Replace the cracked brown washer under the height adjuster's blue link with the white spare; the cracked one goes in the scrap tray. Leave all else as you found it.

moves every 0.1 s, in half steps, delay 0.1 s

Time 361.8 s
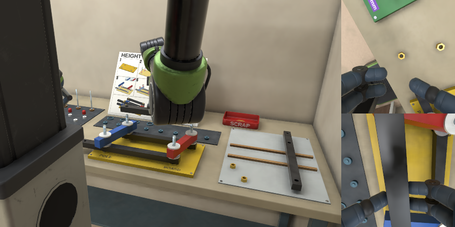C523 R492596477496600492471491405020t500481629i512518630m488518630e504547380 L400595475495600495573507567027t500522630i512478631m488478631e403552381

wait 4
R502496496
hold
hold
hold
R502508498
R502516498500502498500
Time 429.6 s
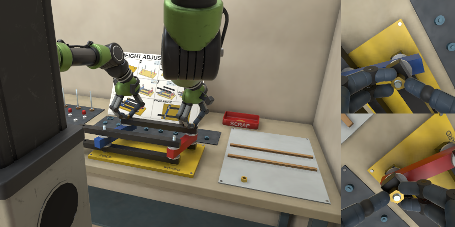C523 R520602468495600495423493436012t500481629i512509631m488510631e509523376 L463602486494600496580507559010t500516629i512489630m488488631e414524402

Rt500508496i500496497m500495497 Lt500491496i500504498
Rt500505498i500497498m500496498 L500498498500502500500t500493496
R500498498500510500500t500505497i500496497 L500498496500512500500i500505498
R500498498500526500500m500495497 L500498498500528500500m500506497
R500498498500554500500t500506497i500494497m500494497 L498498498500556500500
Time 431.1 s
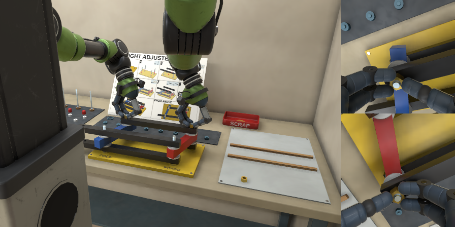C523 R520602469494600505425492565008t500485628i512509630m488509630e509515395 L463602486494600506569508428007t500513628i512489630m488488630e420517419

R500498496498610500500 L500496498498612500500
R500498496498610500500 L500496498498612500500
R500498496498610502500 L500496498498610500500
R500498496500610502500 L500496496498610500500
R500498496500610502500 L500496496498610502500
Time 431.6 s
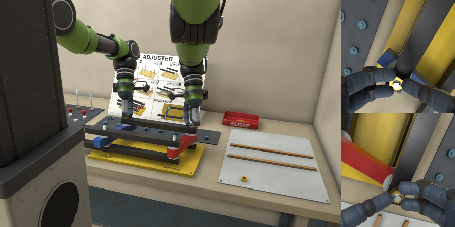C523 R520602469500600507493493599008t500485628i512509630m488509630e513511403 L463602486500600508498508400007t500513628i512489630m488488630e427511428

R498498496500610502500 L500496498500612502500
R498498496500610502500 L500496498500612502500
R498498496500610502500 L500496498500612502500
R498498496500610502500 L500496498500612502500
R498498496500610502500m500491495 L500496498500612500500
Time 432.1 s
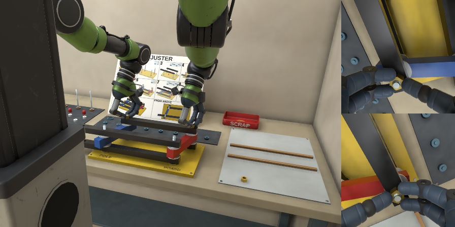C523 R521602469505600506565492576008t500485628i512509630m488509630e517512400 L463602486505600505427507432007t500513628i512489630m488488630e432509428

R498498498500610502500 L500496498500612500500
R498496498500610502500 L500496498500612500500
R498498498500610502500 L500496498500612502500
R498498498500610502500 L500496498502612502500
R498498498502610500500 L500496498502612500500
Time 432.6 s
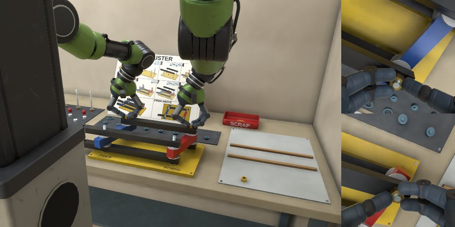C523 R521602469507600500599493508008t500485628i512509630m488509631e518517390 L463602486507600499400507503007t500513628i512489630m488488630e430514420

R498496498502610500500 L502496498502612500500
R498496498502610500500 L502496498502612500500
R498496498502610500500 L502496498502612500500
R498498498502610500500 L502496496502612498500
R498498498502610500500 L500496496502612498500
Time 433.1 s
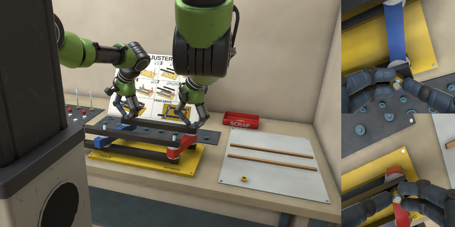C523 R521602468506600494576492436008t500485628i512508631m488510631e515522379 L463602486504600494432507573007t500513629i512489630m488488630e425520410

R498496500502606500500 L500496496502610498500
R498496500502586500500 L500496496502590498500i500507495
R498496500504562500500t500505498i500495497m500492495 L500496496502564498500t500493496i500506496m500505497
Rt500501500i500499500m500496498 Lt500498499i500502499m500501499
R496498498502512500500t500497501i500504502m500499498 L498494494502512498500t500501500i500500499m500499500
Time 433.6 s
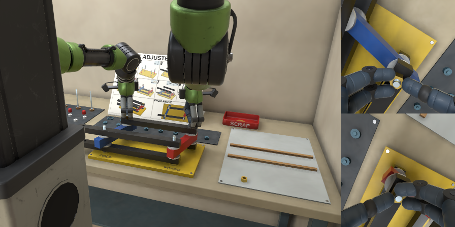C523 R521602469502600493524493403004t500487626i512504628m488512632e513524372 L463602486500600492489508599008t500513629i512488631m488489630e419523403

R496498496500500500500t500495501i500506502m500500498 L498494494502500498500t500502500i500498500m500497500
Rt500494501i500508502m500502499 Lt500503499i500497500m500496500
R498500496t500494501i500508502m500503499 Lt500503499i500495500m500495500
Rt500493501i500517501m500510499 Lt500508500i500492500m500492500
Rt500496501i500517501m500509500 Lm500493500
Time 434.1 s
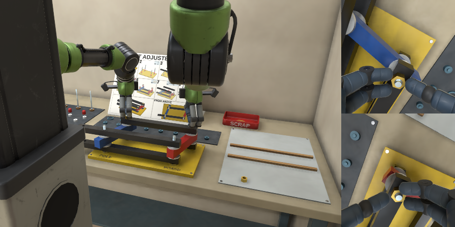C523 R521601469501600494523494403016t500480628i512511630m488514631e512524371 L463602486500600493491507599017t500518629i512484630m488484630e418523402

Rt500499501i500511500m500506500 Lt500504500
Rt500500501i500502500
R498498498500496500500i500498500 L500498500500496500500t500499500
R498492498500480500500 L500494500500480500500
R498486498500458500500 L500486498500458500500
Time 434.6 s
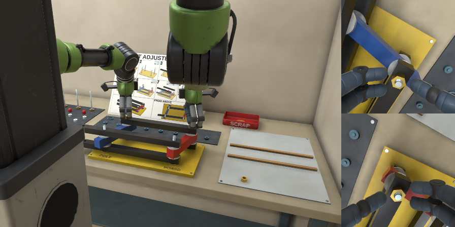C523 R520602468501600493524493403029t500477629i512523630m488522631e512524371 L463602486500600493489507599027t500523629i512479630m488478631e418523402

R500476498500432500500 L500478498500430500500
R502470498500410500500 L498472498500408500500
R509472491500398500500 L488472501500392500500
R517476481502392500500 L474476506502386500500
R531486464504390500500 L457484509502384502500
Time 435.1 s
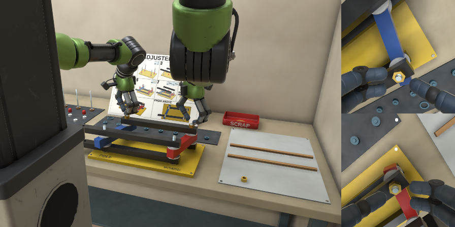C523 R521597467506600495570492429028t500477629i512522630m488522631e514523374 L462597486505600494438508578027t500523629i512478630m488478631e421522405

R539490453508386499500 L443490512500382502500
R544494445515384493500 L435494513500380502500
R546496441517384489500 L433494513500380500500
R546496439517384485500 L431496513504380498500
R548496439513384481500 L431496513506380494500
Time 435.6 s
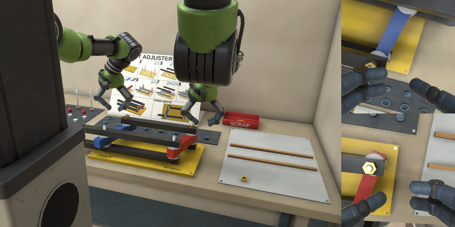C523 R530596458509599510600491501028t500477629i512522630m488522631e516524372 L451596489507600500400507506027t500523629i512478630m488478631e423519413

R548496439510384479500 L431496513509380493500
R548498439506384474500 L431496513509380493500
R548498439500384474500 L431496515507380492500
R549498437496384472500 L431496513505380492500
R551498437492386473500 L431496513503382490500
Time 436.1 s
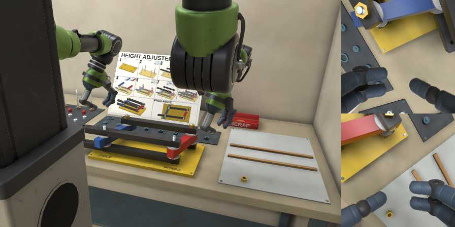C523 R540595447510596525564475572028t500477629i512522630m488522631e515525366 L437595492507599513431514429027t500523629i512478630m488478631e417518417

R551496437488386473500 L431496513501382490500
R551498437486386473500 L431496513499382490500
R550496439484384475500 L431496513497380490500
R550498439482384477500 L433496513495380492500
R548500441479384479500 L435500511490380493500
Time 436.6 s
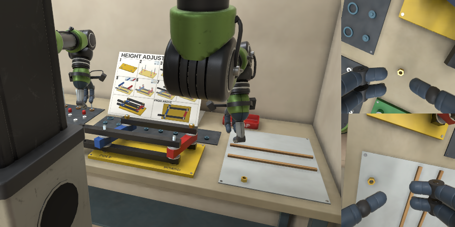C523 R550595435505597524487476596028t500477629i512522630m488522631e513526359 L423595495501599517508517402027t500523629i512478630m488478631e410518419

R544508449479384482500 L445508510488380493500
R535518458479382488500 L455518507488380495500
R526530474478382494500 L472530504488380495500
R515540483478382498500 L484540501490380497500
R509546493482382501500 L492548497494380498500
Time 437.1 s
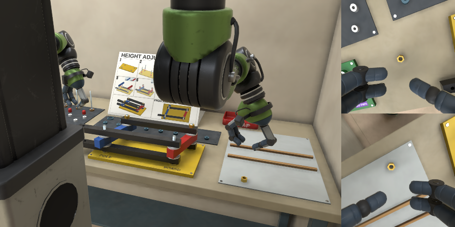C523 R557598426497599511418491557028t500477629i512522630m488522631e510527352 L413598497494600506581509441027t500523629i512478630m488478631e403518421

R504550494486380501500 L496552496498380500500
R502552496494380500500 L498554496500380500500
R500552496498382498500 L500554496502380500500
R500550498502390498500 L500552496502386500500
R500546498504400498500 L502548496504396500500
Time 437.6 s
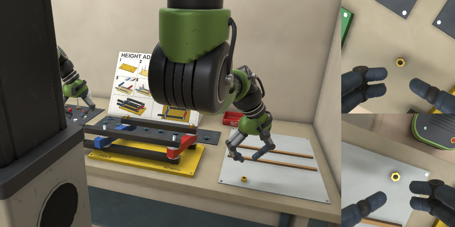C523 R557609425492600497403491477028t500477629i512522630m488522631e509527348 L412609497492600497597508522027t500523629i512478630m488478631e402520415

R502536500504418498500 L502538496504416500500
R502526500504440498500 L500528498504438500500
R502514500502464498500 L500516498502462500500
R500508498502482498500 L500508498502482500500
hold
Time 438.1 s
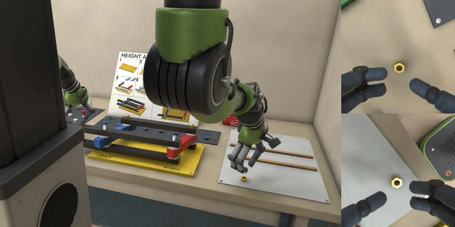C523 R558615425494600495424492435028t500477629i512522630m488522631e507527346 L413616497495600495574507567027t500523629i512478630m488478631e403522410

hold
hold
hold
R498514498 L498514498
R498528498500498502500 L496528500
R498540498 L496540500
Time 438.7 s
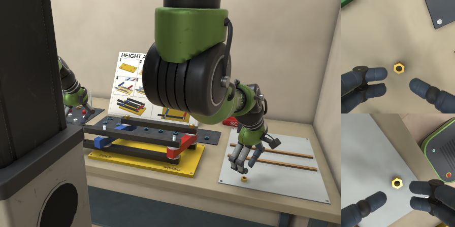C523 R558616425495600496426493434028t500477629i512522630m488522631e507527346 L413616497495600495573507567027t500523629i512478630m488478631e403522410

R498542498 L496542500
R498538498 L498538498
R498532496 L498532498
R498520498
hold
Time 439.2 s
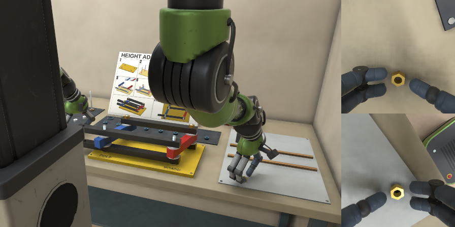C523 R557624425494600495426492433028t500477629i512522630m488522631e509527349 L412625497495600495574507567027t500523629i512478630m488478631e403520416

L500502498
Rt500504500i500496500m500496500 Lt500496500i500504500m500504500
Rt500505500i500495500m500495500 Li500505500m500505500
R500500498m500495500 Lt500496501i500505500m500505500
Rt500505500i500495500m500495500 Lt500496501i500505500m500505500
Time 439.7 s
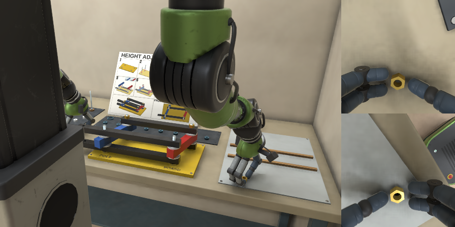C523 R557625425494600495426493433022t500480629i512519630m488519631e509527350 L412626497495600496574507567022t500520629i512481631m488481631e403520417

Rt500504500i500495500m500495500 Lt500496501i500505500m500505500
Rt500504500i500495500m500495500 L498500496t500495500i500505500m500505500
Rt500504500i500495500m500495500 Lt500495500i500505500m500505500
Rt500500501i500495500m500498500 Lt500500501i500505500m500501500
Rt500501499i500500499m500499499 Lt500501500i500505500m500499500
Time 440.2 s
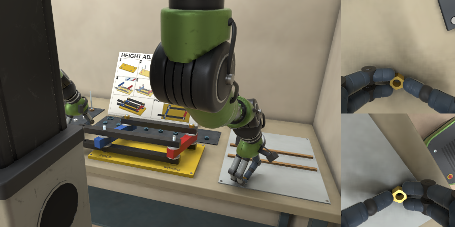C523 R557625425494600495426493433010t500486629i512513631m488513631e509527350 L412626497495600496574507567009t500514629i512488631m488487631e403520417

Rt500503498i500499499m500498498 Li500506500
Rt500505497i500498498m500497498
Lt500499500i500501499m500501500
Rm500496498 Lt500497499i500502498m500503499
Ri500497498 Lt500495498i500503497m500505498
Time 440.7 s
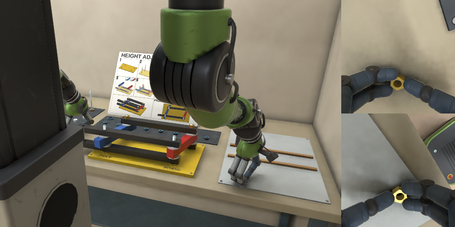C523 R557625425494600495426493433009t500487628i512512630m488512630e509527350 L412626497495600495574507567009t500515629i512491632m488487631e403520417

R500496498 L500498498t500494497i500505497
R500484498 L500484498t500496498i500504497
R500470498t500504498 L500470498i500503498m500503499
R500460498 L500458498t500497499
R500458498i500496498m500496498 L500456498
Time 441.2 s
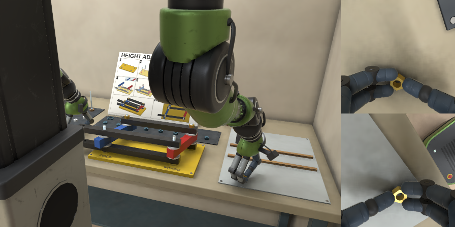C523 R557623425494600495426493433008t500487628i512512630m488512630e509527349 L412625497495600495574507567008t500514629i512491631m488488631e403520415

R498470498 L500468498m500503498
R500482498 L498480500
hold
hold
hold
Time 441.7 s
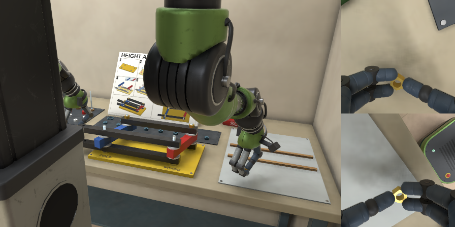C523 R557618424494600495426493433008t500487628i512512630m488512630e507527347 L412619497495600495574507567008t500514629i512490631m488488631e403522411

L500498498
R498486498500498500500 L500488498
R498466498 L500468498500498500500
R498436498500494500500 L500442498
R500408498500492500500 L500418498500496500500
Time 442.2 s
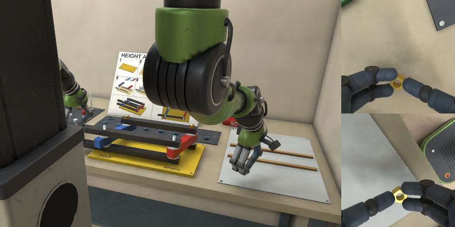C523 R557616425494600495427493432008t500487628i512512630m488512630e507527346 L412617497495600495573507568008t500514629i512490631m488488631e403522410

R494392504500490500500 L504400496500496500500
R485386515500488500500 L510390495500494500500
R468400534500488500500 L529394492500494500500t500496498i500504497m500504498
R450422557500486500500 L549410487500492500500i500505497
R434450578500486500500 L575436481498492500500t500495498
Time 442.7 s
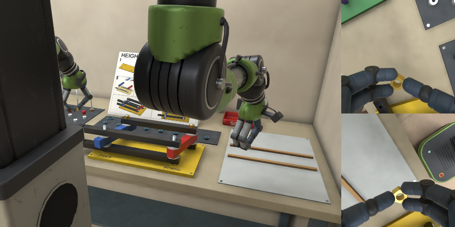C523 R556598426495600495431493428008t500487628i512512630m488512630e505526342 L413600497495600496571507570008t500514629i512490631m488488631e404524402

R423476591500486500500 L596462479498492500500
R417494598500488500500 L610484476500492500500t500497499i500504498m500503499
R415502600500488502500 L618496474500492498500m500503498
R413504600500488502500 L620502472500492498500
R411504600500488502500 L620502472500492498500
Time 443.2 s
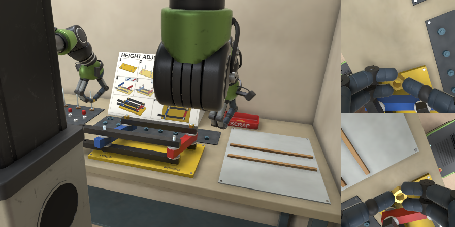C523 R540590445496600494438493421008t500487628i512512630m488512630e510527351 L433590493495600495567507574008t500514629i512491631m488487631e407525398

R415502596502488500500 L616504474500492498500
R419502591502488500500 L606504475
R432502577502490500500 L590504480500494500500
R446502560502492502500 L567502483
R465500540 L545500487
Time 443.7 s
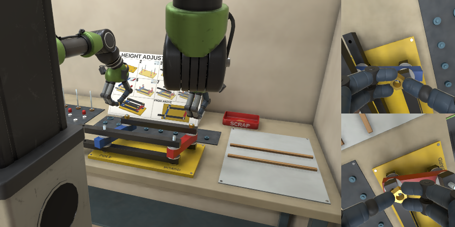C523 R523591465497600494445493417008t500487628i512512630m488512630e510525367 L456591488495600495563507577008t500514629i512491631m488487631e412525399

R481498519 L525498492
R492498505500498500500
L502498496500500498500
hold
hold
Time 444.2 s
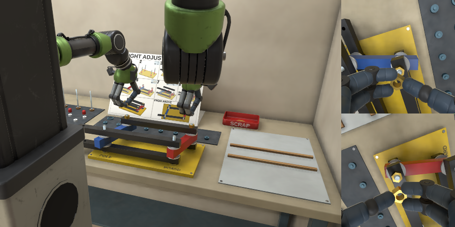C523 R519591470496600494447493415008t500487628i512512630m488512630e510524372 L462591487495600494562507578008t500514629i512491631m488487631e413524400

B499500500
B491502500
B477506499
B462509498
B453511498
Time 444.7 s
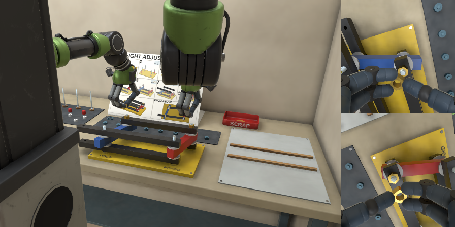C523 R518592467496600493447492415008t500487628i512512630m488512630e508524368 L460592484496600494562508578008t500514629i512491631m488487631e411524396

Rt500503499m500495497 B451512499
B457511499
B469508499
B486503499
hold
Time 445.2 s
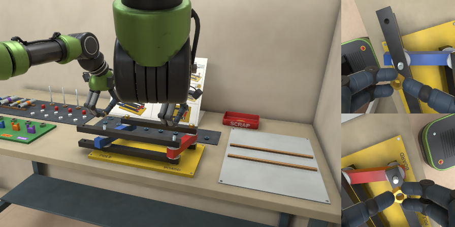C523 R504590443497600495447494415008t500487629i512512630m488512630e496524348 L447590460496600495563506577008t500514629i512491631m488487631e399524376

hold
hold
L497496492
hold
hold
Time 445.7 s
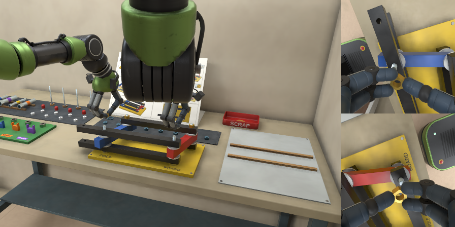C523 R506592446496600493447492416008t500487629i512512630m488512630e496524347 L449592463496600494563507577008t500514629i512491631m488487630e399524375

hold
hold
hold
hold
hold
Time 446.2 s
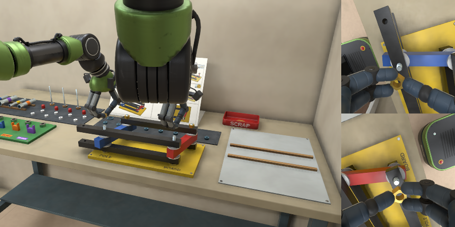C523 R505592445496600494447493416008t500487629i512512630m488512630e496524347 L448591462496600494563507577008t500514629i512491631m488487630e399524375

hold
R498504496498500502500 L496506494500500502500
R498512496494500504500 L496518496498500502500
R500520500490500505500 L496526498498500504500
R500522500489500507500 L496526500
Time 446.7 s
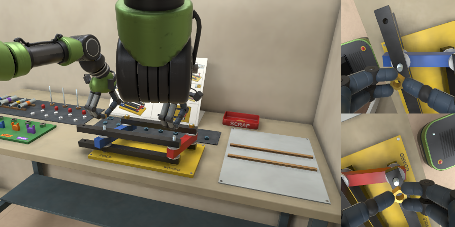C523 R505592444496600493447491416008t500487629i512512630m488512630e496524348 L448592461495600494563508577008t500514629i512491631m488487630e399524375

R498524498492500505500 L496524498498500502500
R498524496 L498518496
R498522496 L498516496
R498518496 L498512496
R498514496 L500512498
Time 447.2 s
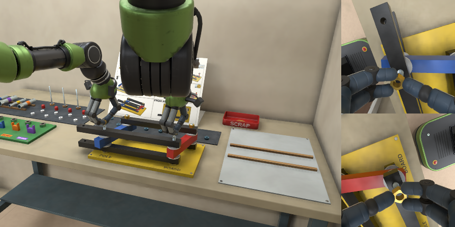C523 R505597444493599487447485416008t500487629i512512630m488512630e496523351 L447598461494600492563510577008t500514629i512491631m488487630e400524376

R500512498 L500512498
R500512500 L500512500
R500512498 L500512500
R500512498
Lt500497498i500505497m500504498
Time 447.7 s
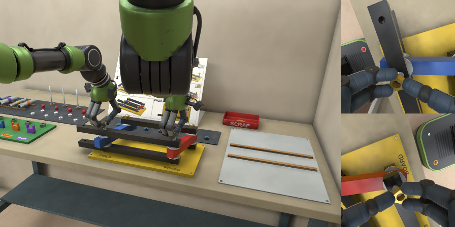C523 R505600444493599488447485416007t500488628i512512630m488512630e496522352 L447600461494600493563509577007t500513628i512491631m488487630e400524377

R500508498498498500500
Lt500497499
hold
hold
hold
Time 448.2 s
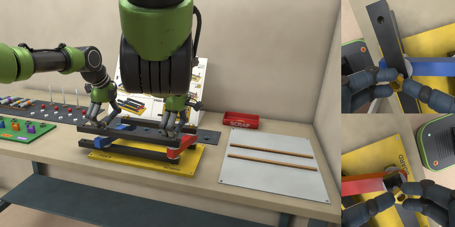C523 R505600444493599487448485416007t500488627i512512630m488511630e496522353 L447600462494600493563509577007t500513628i512491630m488487630e400524378

L498504496
R498492498 L498498496
R498476498m500497499 L498482494
R498458498 L498464496
R498446498 L498452498
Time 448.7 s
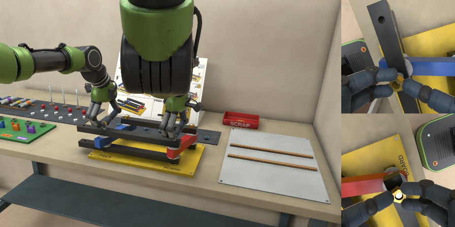C523 R505600444493599486448485416008t500486629i512511630m488511630e496523352 L447600462494600493563509577007t500513628i512491630m488487630e400524377

R498452496t500503499i500498500 L498452496t500498500i500503498m500503499
R500470496t500503499m500498500 L498468496
R500484498t500502502i500498502m500497502
Rt500502502i500497502 Lt500497499
Rt500502502i500497501m500497501
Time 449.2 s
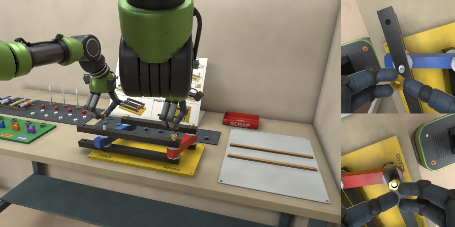C523 R505592444493599487448485416000t500492627i512508629m488507629e496523351 L447592461494600493563509577008t500514629i512491630m488487630e399524376

Rt500500501i500499500m500499500
Rt500503499i500498499m500498499
Rt500505497i500497498m500496498
Ri500497498
R500504498504500498500t500499499i500502500m500502500 L500508500498500502500
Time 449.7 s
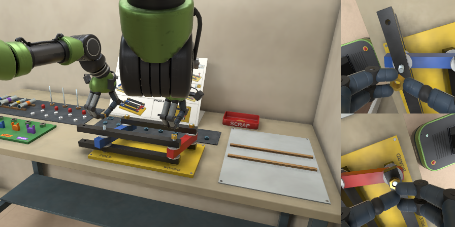C523 R505592444493599487448485416000t500495629i512505630m488504630e496523351 L447592461494600493563510577008t500514629i512491630m488487630e399524376

R500510498506500496500t500489501i500511501m500511501 L502516500496500504500
R500516496508500497500t500483501i500515501m500515500 L504522502494500504500
R500518496510500495500t500485502i500514501m500515501 L504524500494500504500
R500518496510500497500 L502522500
R500516496508500497500t500496500 L500520498
